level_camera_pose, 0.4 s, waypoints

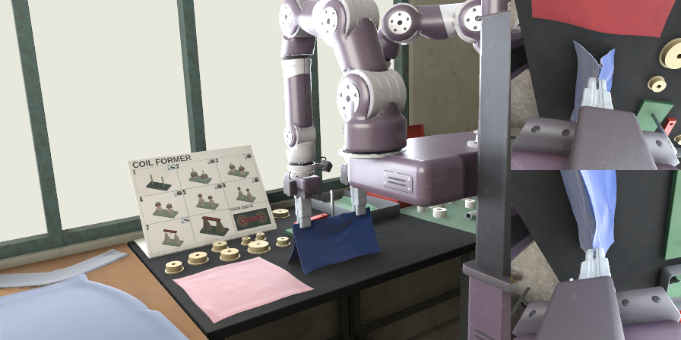R 259 345 1179, 0 100 0, -44 0 90, 2. L 101 345 1100, 0 100 1, -45 -1 89, 2. Base. Camera 460, -1 18 98, 100 7 0
R565586545500600500456500590002 L525586525500600501455499589002 B500500500

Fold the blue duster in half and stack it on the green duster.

R565579544501600499453501588000 L526579525500600501452499588000
